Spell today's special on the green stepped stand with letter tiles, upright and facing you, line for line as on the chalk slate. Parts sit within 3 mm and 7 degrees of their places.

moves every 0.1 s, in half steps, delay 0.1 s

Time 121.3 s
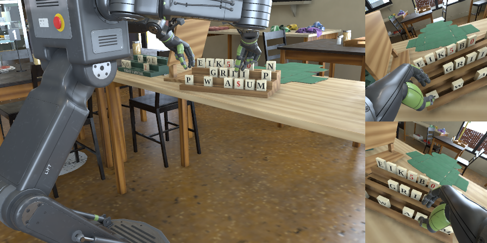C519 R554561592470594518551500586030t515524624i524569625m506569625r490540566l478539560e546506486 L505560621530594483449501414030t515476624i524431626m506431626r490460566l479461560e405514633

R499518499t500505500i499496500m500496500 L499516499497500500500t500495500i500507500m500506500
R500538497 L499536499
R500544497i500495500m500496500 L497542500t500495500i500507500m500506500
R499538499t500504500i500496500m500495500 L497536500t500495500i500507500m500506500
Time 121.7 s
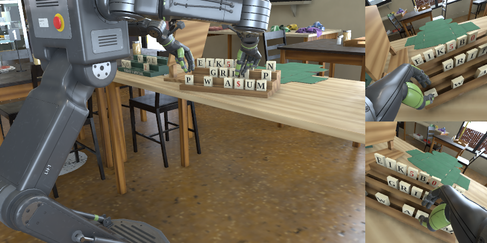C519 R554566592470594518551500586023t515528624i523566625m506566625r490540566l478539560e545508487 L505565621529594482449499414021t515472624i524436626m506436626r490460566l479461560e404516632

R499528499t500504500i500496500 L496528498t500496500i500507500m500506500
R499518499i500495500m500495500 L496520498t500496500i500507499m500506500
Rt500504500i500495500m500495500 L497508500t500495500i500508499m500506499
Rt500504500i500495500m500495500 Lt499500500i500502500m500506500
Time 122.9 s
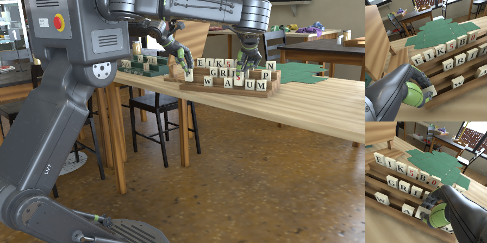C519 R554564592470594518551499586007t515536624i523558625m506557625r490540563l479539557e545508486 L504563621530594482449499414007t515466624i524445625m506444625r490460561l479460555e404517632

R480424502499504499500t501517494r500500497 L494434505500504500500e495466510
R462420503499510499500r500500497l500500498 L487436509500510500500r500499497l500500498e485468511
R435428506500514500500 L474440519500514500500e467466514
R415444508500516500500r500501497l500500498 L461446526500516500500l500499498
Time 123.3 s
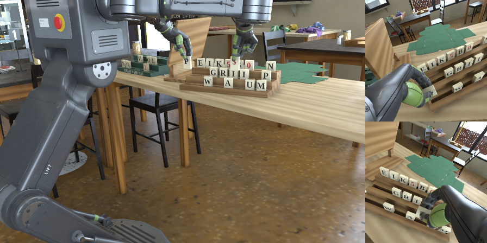C519 R549548592472594520555499583007t515536624i524557625m507557625r491540559l479540554e546502485 L503549622529594481445500417007t515466624i524445625m506444625r491460558l479460553e403510634

R401460511499516499500 L452456531499516499500
R396470512499516499500 L446466536497516500500r499499499
R393478512499514501500r499501499l500501499 L445474541499514501500
R393484512499514501500 L443480542500514500500
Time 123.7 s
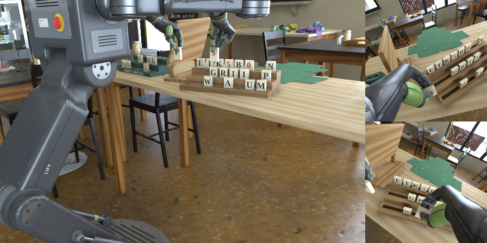C519 R528540595475594522565499576007t515536624i524557625m507557625r491541557l479540552e546499489 L492541630526594477435499424007t515466624i524445625m506444625r490459557l479459552e391504637

R395490511500516500500e493492569 L441488539500516500500r500499499l500499499
R395492511500516500500r500501499l500501499 L441492539500516500500e435488498
R406494508500514500500 L448494535500512500500
R425496507500510500500 L458494528500510500500
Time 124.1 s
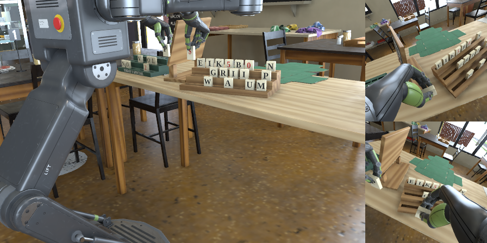C519 R505538597477594525573499569007t515536624i524557625m507557625r490542556l478541551e545497504 L480538638524594475427500432007t515466624i524445625m506444625r490458556l478458551e376502638

R458500501499506501500 L477500513
L494498503
R500498497
L502496496500500500500
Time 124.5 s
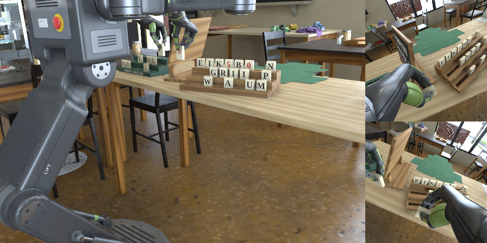C519 R497538598478594525576500565007t515536624i524557625m507557625r490542556l478542551e542497513 L475538642523594474425500434007t515466624i524445625m506444625r490458556l478458551e370502637

hold
hold
hold
R502500496 L500500497
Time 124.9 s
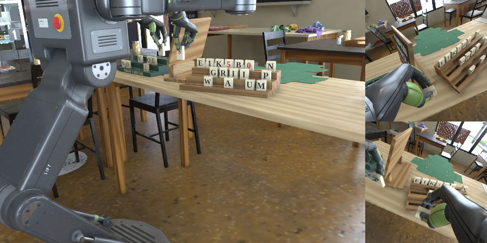C519 R497538598478594525576500566007t515536624i524557625m507557625r490542556l478542551e542497513 L476538641523594473425500434007t515466624i524445625m506444625r490458556l478458551e370502637

hold
hold
hold
hold
B502504500
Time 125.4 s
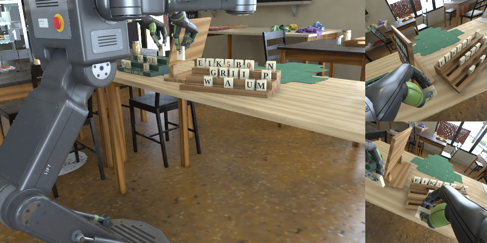C519 R497539598478594525575500566007t515536624i524557625m507557625r490542556l478542551e542497513 L476539641523594473425500434007t515466624i524445625m506444625r490458556l478458551e370502637

B504511500
B507519500
B510527501
L494500505 B512535501
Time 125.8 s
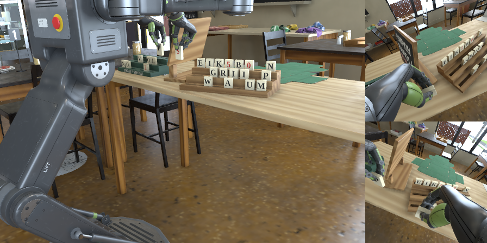C519 R495538603478594526576500566007t515536624i524557625m507557625r490542556l478542551e540497517 L473538646522594474424500434007t515466624i524445625m506444625r490458556l478458551e368502641

B514541501
Rm499490495r500501500 B517546501
B519551501
B520555501
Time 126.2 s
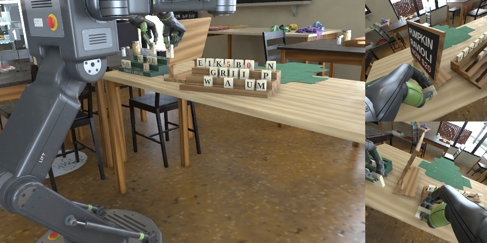C519 R484538621478594525575500566007t515535624i524557625m507557625r490543556l478542551e531497533 L462538664523594474425500434007t515466624i524445625m506444625r490458556l478458551e358502657

B521558501
B522561501
B523562501
B523562501
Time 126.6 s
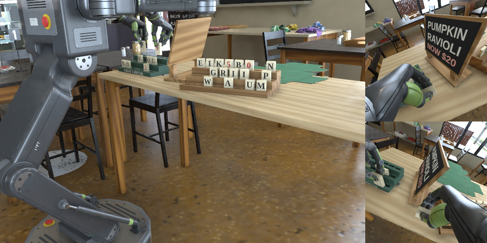C519 R470539645478594525575500566007t515535624i524557625m507557625r490543556l478542551e517497557 L448539689523594474425500434007t515466624i524445625m506444625r490458556l478458551e345502680

B522562501
B522560501
B521557501
B519554502
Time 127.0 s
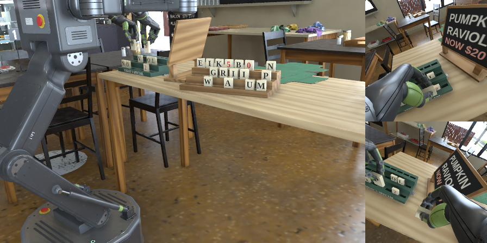C519 R455539670478594525575500566007t515535624i524557625m507557625r490543556l478542551e503497582 L433539714523594474425500434007t515466624i524445625m506444625r490458556l478458551e330502705

B517549501
B516543501
B514537501
B511531501
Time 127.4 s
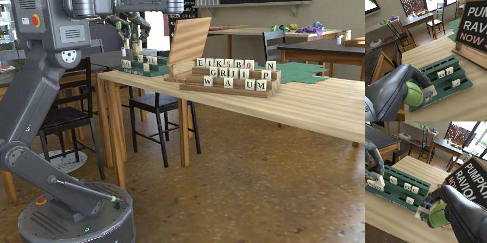C519 R444538690478594525575500567007t515535624i524557625m507557625r490543556l478542551e491497603 L421539733523594474425500433007t515466624i524445625m506444625r490458556l478458551e318502725

B509523500
B506515500
B503508500
hold
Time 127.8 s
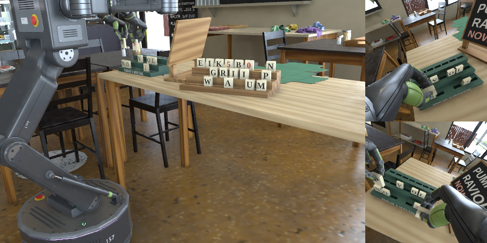C519 R439539698478594525575500567007t515535624i524557625m507557625r490543556l478542551e486497613 L417539742523594474426500433007t515466624i524445625m506444625r490458556l478458551e312502735

hold
hold
hold
hold
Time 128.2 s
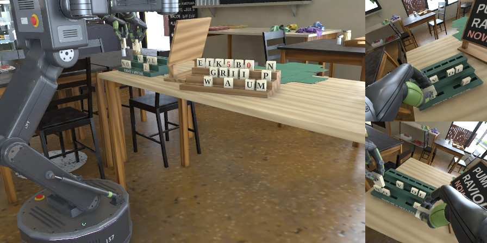C519 R439538698477594525575500567007t515535624i524557625m507557625r490543556l478542551e485497613 L417538741523594474425500433007t515466624i524445625m506444625r490458556l478458551e311502735

hold
hold
hold
R502498520 L512498519
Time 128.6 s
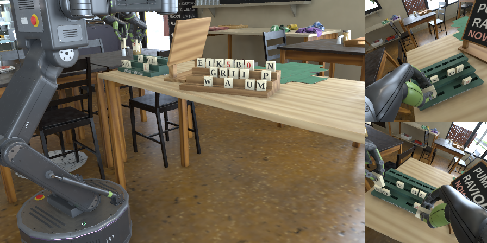C519 R439539698477594525575500567007t515535624i524557625m507557625r490543556l478542551e485497614 L417539742523594474425500433007t515466624i524445625m506444625r490458556l478458551e311502735

R505502547503500500500 L525498548
R506512571 L537500569499500501500
R507522581503502500500 L544500582500500503500
R507538575506502500500 L546500588
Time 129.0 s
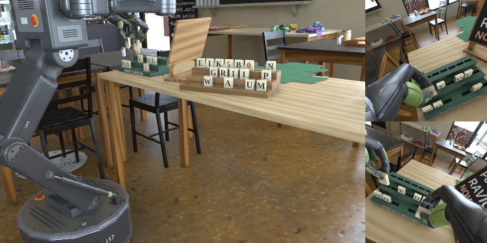C519 R440540708477594526574500567007t515535624i524557625m507557625r490543556l478542551e483498620 L422539751523594473425499433007t515466624i524445625m506444625r490458556l478458551e317502736

R506554562 L545500586501500501500
R503564538504500499500 L541506576
R502568517504502499500 L536514562501500501500
R501566504 L521534535e547506492
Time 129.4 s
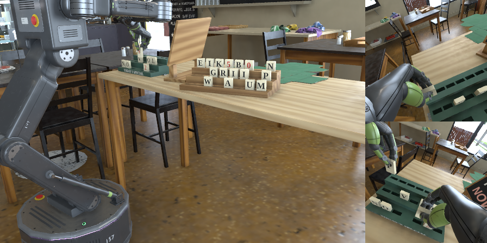C519 R441553722478593528575498566007t515535624i524557625m507557625r490543556l478542551e478504628 L432541772521594472425497434007t515466624i524445625m506444625r490458556l478458551e334503736

R500560500503500500500 L505550509
R500548497 L499546499501500499500
R499532496i499491497 L497534497
R500516497 L500516497
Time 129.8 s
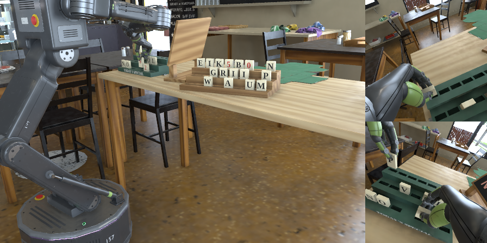C519 R441566723478593529575497566007t515535624i524557625m507557625r490543556l478542551e476512628 L434550775521594473425497434007t515466624i524445625m506444625r490458556l478458551e340506735

hold
R500498497
L499496496
hold
hold
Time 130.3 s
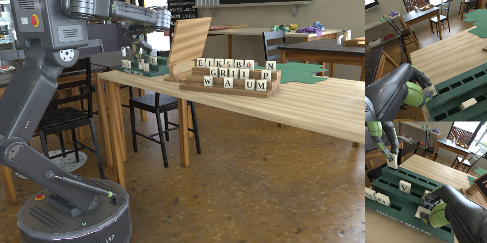C519 R441567723478593530575497566007t515535624i525557625m507557625r490543556l478542551e476513628 L434552775521594473425498434007t515466624i524445625m506444625r490458556l478458551e340507735

hold
L500496497
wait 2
R502498496500502500500 L499498496
R500502494501504501500 L499502496
R500506494 L497506497
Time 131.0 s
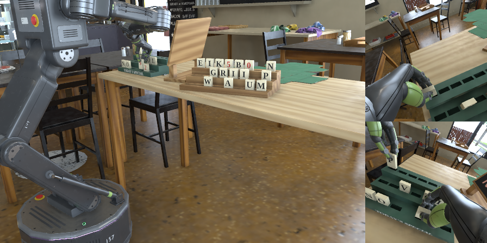C519 R441567723478593530575497566007t515535624i525557625m507557625r490543556l478542551e476513628 L434552775521594473425498434007t515466624i524445625m506444625r490458556l478458551e339507735

R502508496 L500508500
R503508500 L501508499
R503508500 L503508497
R500508497 L500508497
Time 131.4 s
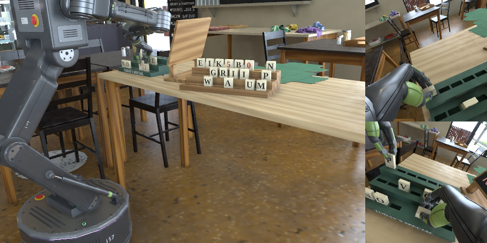C519 R442569723478593530576497565007t515535624i525557625m507557625r490543556l478542551e476515628 L434554775521594473425498434007t515466624i524445625m506444625r490458556l478458551e340508735

R499508496 L499508496
R497506497 L497506497
R499502499
hold
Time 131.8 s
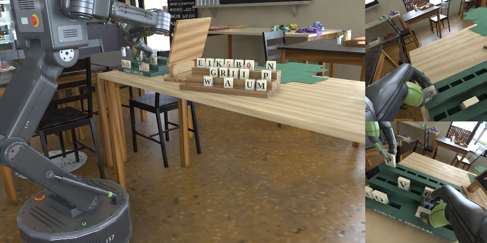C519 R441571723478593530576497565007t515535624i525557625m507557625r490543556l478542551e476516628 L434556775521594473425497434007t515466624i524445625m506444625r490458556l478458551e340509734

hold
R500500497t501514495i498493497m499492496 L499500496t501486496i498509497m500507497r500499500
Rt500505499i499497499m500497499 Lt500495499i499503499m500503499
R500494497t500499500i500501500m500501500 L500494497t500501500i500499500m500499500r500501500
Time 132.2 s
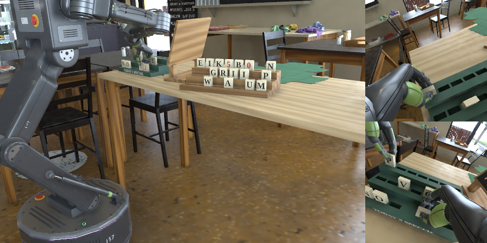C519 R442572723478593530576497565007t515535624i524557625m506557625r490543556l478542551e476516628 L434557775521594473425497434007t515467624i524445625m506444625r490457556l478458551e340510734

R500486497t500497500i500503500m500503500 L500484497t500503500i500497500m500497500r500501500
R500472497t500496500i500505500m500505500 L502470496t500504500i500495500m500495500
R499458496t500489500i500512500m500512500r500500503l500499501 L499462490t500511500i500486500m500487500r500501502l500501501
R500440486499494501500t500492500i500510500m500510500r500499504l500498505 L497464459501496499500t500507500i500489500m500489500r500501506l500502505
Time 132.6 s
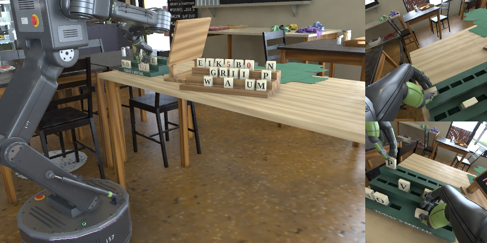C519 R441568723477593530576497565015t515531624i524561625m507561625r490543556l478542551e476515627 L434553775521594473425498434015t515470624i524441626m506440626r490458556l478458551e340508735

R504428472497488500500m500506500l500499504 L496472422501490499500t500504500m500493500r500501505l500501504
R507430449499486499500r500498506l501499506 L495480398501486499500l500500505
R510442428497486500500r500499504 L494486388500486500500r500500502l501501504e466486504
R513458414499484501500l501499504 L497492385500486500500r500500502l501501504
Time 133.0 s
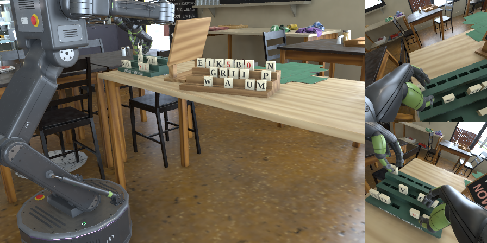C519 R442554715476593527571498571030t515524624i524570625m507570625r490541562l479540556e481506622 L433548758524594476430499428031t515476624i524431626m506431626r490459561l478460556e331506736

R513468408499484501500r500500502l500500502 L498494387500486500500
R513478408497484500500 L497496385500484500500r500500502
R510484408497484500500l500500501 L495496387500484500500r500500502
R510488406497484500500r500499501 L494496388500486500500
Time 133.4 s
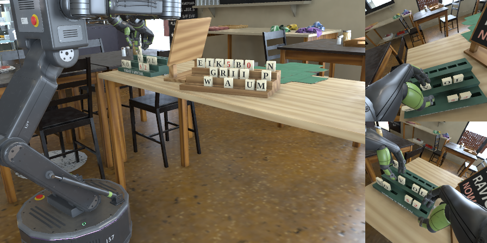C519 R445548697473593524563499578031t515524624i524570625m507569625r490541565l479539559e488501603 L433547737526594479438500422030t515476624i524431626m506431626r490459563l479461559e328505736

R510492408497484500500 L495496389500486500500r500500502e543506496
R510496420497486500500 L496498402500488497500e544504494
R508498432497488500500 L497498421500490497500
R503498462 L496498455
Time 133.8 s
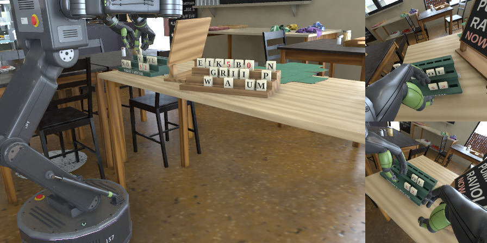C519 R448546676471594519553500585031t515524624i524570625m507569625r490540566l479539560e489499582 L432547712530594483447501415030t515476624i524431626m506431626r490460566l479461559e336507735

hold
L499500501499500501500
hold
R499498499
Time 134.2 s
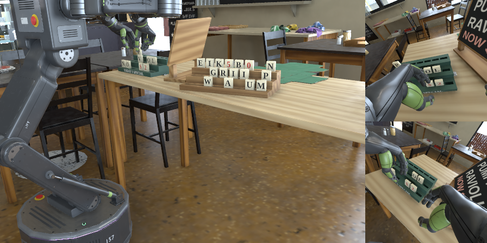C519 R448546673470594517551500586031t515524624i524570625m507569625r490540566l479539560e489498576 L432547708529594483449500414030t515476624i524431626m506431626r490460566l479461559e339508735

hold
B499498500
B498493500
B496486500
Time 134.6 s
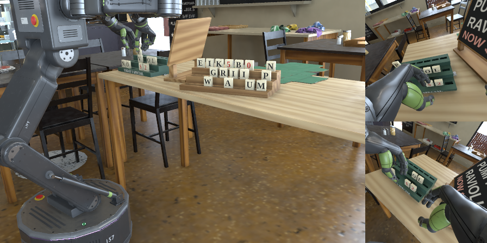C519 R448546673470594517552500586031t515524624i524570625m507569625r490540566l479539560e489498576 L432547708529594483449500414030t515476624i524431626m506431626r490460566l479461559e340508734

B493478500
B490471500
B488465500
L500496494 B487459500
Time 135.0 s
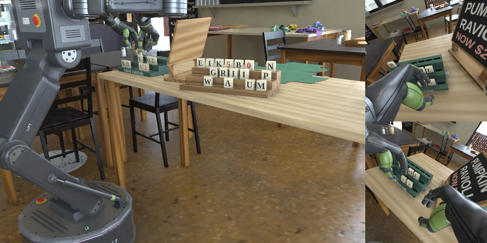C519 R454546664470594517552500586031t515524624i524570625m507569625r490540566l479539560e494498568 L438547699529594482449500414030t515476624i524431626m506431626r490460566l479461559e345508727

B485453500
B483448500
B482445500
B481442500
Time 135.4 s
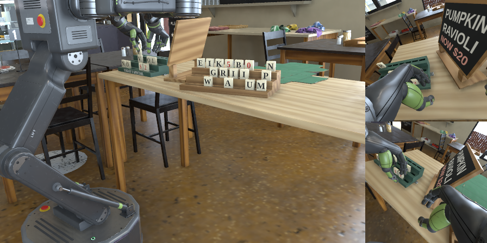C519 R466546645470594517552500586031t515524624i524570625m507569625r490540566l479539560e505498550 L450547680529594483449500414030t515476624i524431626m506431626r490460566l479461559e356507709

B480439500
B480437500
B479436500
B479437500
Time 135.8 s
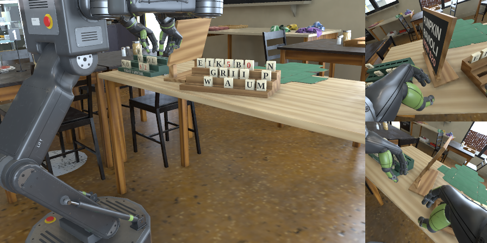C519 R482546620470594517552500586031t515524624i524570625m507569625r490540566l479539560e520498527 L465547655529594483449500414030t515476624i524431626m506431626r490460566l479461559e371507685

B480439499
B481440499
B482443500
B483447500
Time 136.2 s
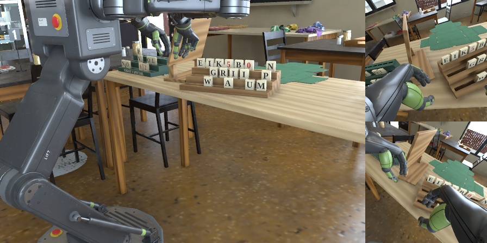C519 R497546596470594518552500586031t515524624i524570625m507569625r490540566l479539560e535498502 L481547631529594483449500414030t515476624i524431626m506431626r490460566l479461559e386508661

B484452500
B485457500
B487462500
B490468500
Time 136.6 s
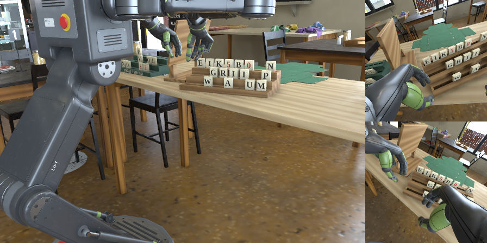C519 R509546578470594518552500586031t515524624i524570625m507569625r490540566l479539560e548498483 L492547613529594483449500414030t515476624i524431626m506431626r490460566l479461559e398508642

B492475500
B494483500
B497490500
hold
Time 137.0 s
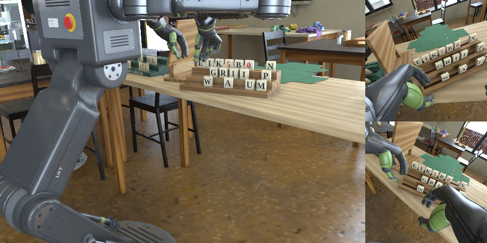C519 R514546569470594518552500586031t515524624i524570625m507569625r490540566l479539560e554498473 L498547604529594483449500414030t515476624i524431626m506431626r490460566l479461559e405508631

hold
hold
hold
hold
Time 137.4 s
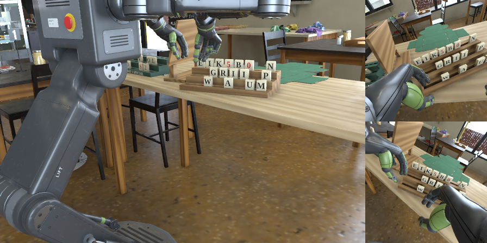C519 R514546569470594517552500586031t515524624i524570625m507569625r490540566l479539560e555498472 L498547604529594482449500414030t515476624i524431626m506431626r490460566l479461559e405508631

R519498512 L511498500
R541498533 L527498505
R561498547 L539500507
R573498555 L546502509
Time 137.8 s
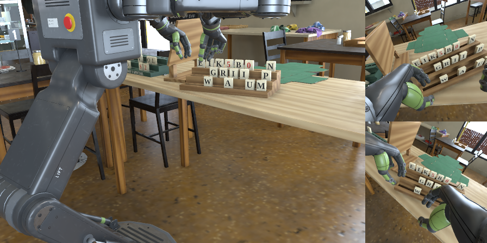C519 R521546573470594517552501586031t515524624i524570625m507569625r490540566l479539560e555498473 L502547605529594483449500414030t515476624i524431626m506431626r490460566l479461559e408508630

R577498556 L549504509
R577498556503498500500 L549504509
R577500556 L548506507
R579502558e501494548 L548512507
